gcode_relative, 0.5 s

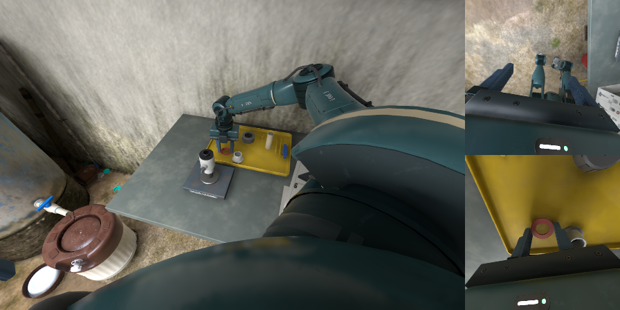R 496 -423 804, -1 0 -100, -79 -61 1, 44. L 313 162 1096, 0 0 -100, 0 -100 0, 110. Base. Head -45 46. Camera 87 -57 1340, 49 -49 -72, -71 -71 0

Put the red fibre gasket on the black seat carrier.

T1 G91 G1 X-27.6 Y64.8 Z108.4 A0.0 B0.0 C0.0 S33.6
